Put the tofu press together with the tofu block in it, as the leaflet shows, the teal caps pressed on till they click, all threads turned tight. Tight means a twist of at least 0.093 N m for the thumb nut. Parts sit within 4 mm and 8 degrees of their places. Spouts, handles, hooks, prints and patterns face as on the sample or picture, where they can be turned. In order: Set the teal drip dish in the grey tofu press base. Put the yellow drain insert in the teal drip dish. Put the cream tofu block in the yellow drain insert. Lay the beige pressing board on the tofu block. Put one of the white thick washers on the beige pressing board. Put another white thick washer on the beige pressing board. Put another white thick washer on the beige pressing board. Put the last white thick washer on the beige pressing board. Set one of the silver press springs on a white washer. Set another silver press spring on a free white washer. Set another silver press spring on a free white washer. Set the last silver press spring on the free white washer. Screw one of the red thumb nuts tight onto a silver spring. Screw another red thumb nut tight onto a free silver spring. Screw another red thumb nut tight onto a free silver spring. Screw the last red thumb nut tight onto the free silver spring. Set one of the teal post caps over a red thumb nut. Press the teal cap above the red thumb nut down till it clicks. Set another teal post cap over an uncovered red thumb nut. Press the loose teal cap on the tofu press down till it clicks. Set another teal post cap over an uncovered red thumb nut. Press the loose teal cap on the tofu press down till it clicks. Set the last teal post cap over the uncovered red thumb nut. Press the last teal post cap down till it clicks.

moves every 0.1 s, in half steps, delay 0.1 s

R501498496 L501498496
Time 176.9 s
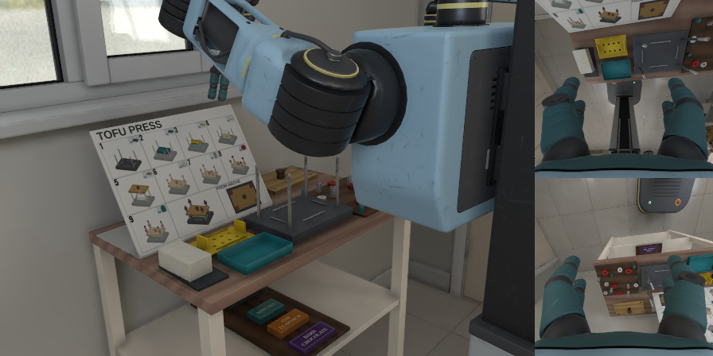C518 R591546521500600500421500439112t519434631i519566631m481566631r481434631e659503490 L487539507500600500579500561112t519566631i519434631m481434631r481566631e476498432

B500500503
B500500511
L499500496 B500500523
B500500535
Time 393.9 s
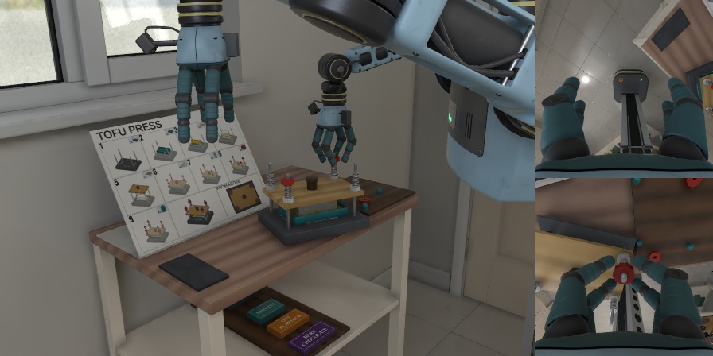C518 R540589548500600500575500566021t519481631i519519631m481519631r481481631e613513555 L478539423500600500511500599112t519566631i519434631m481434631r481566631e519497359

R502498498500354500500
R502498498500354500500
R502498498500354500500
R503498496500354500500e502504500
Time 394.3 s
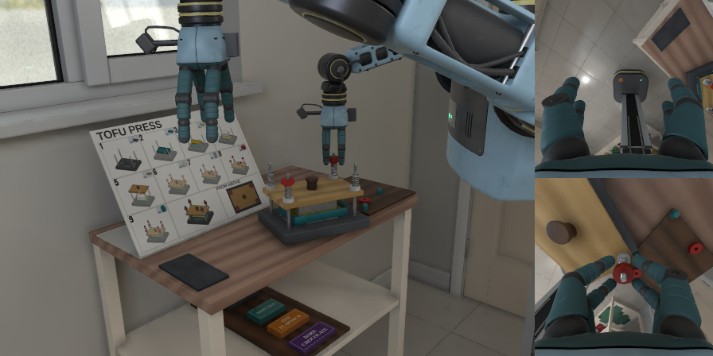C518 R540589548500600500504500600021t519481631i519519631m481519631r481481631e613514555 L478539423500600500511500599112t519566631i519434631m481434631r481566631e519496359

R503498496500354500500
R502500498500354500500
R500498498500354500500
R500498498500360500500t500505500i500495500m500495500r500504500
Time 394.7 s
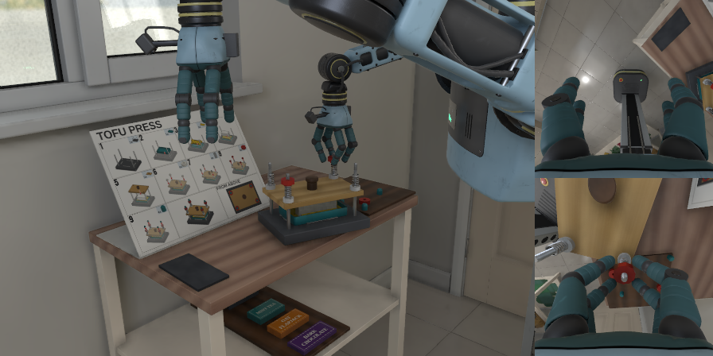C518 R540588548500600500430500572021t519481631i519519631m481519631r481481631e614514555 L478539423500600500511500599112t519566631i519434631m481434631r481566631e519497359

R500498498500388500500
R502500498500422500500t500505500i500495500m500495500r500505500
R502500498500458500500t500505500i500495500m500495500r500505500
Rt500505500i500495500m500495500r500504500
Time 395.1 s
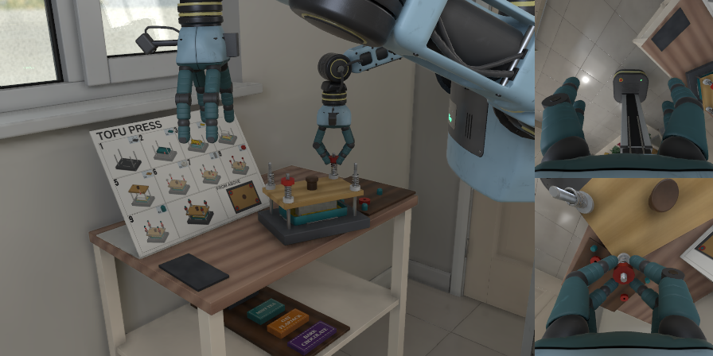C518 R540588548500600500401500513012t519486631i519514631m481515631r481485631e614514555 L478539423500600500511500599112t519566631i519434631m481434631r481566631e519497359

Rt500505500i500495500m500495500r500505500
R502498498500498500500t500499500i500498500m500495500r500505500
Rt500499500i500500499m500500499r500505500
Rt500504498i500495498m500495498r500504498
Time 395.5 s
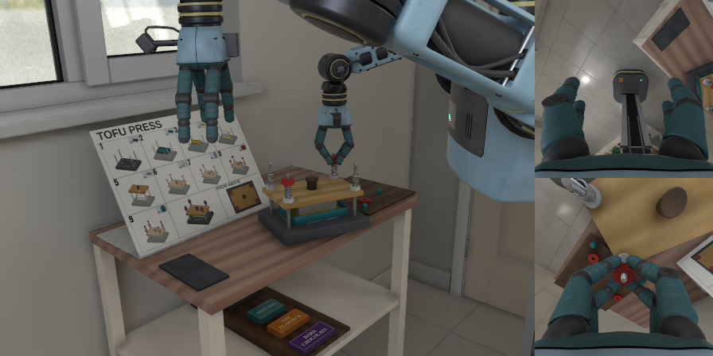C518 R540589548500600500400500505006t519489632i519511632m481511632r481489631e614514555 L478539423500600500511500599112t519566631i519434631m481434631r481566631e519497359

Rt500506498i500494497
R498498498i500494498m500494498
R496498501t500504499
R490498503
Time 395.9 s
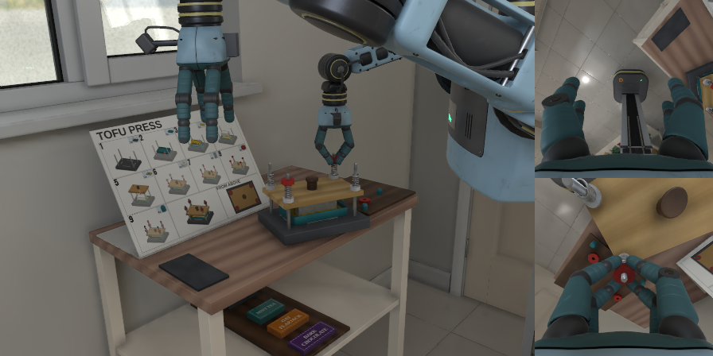C518 R540589548500600500400500504004t519490631i519511631m481511631r481490631e614514555 L478539423500600500511500599112t519566631i519434631m481434631r481566631e519497359

R485498506r500504498
R483498508r500506497
R480498509r500508497
R485498508t499506497
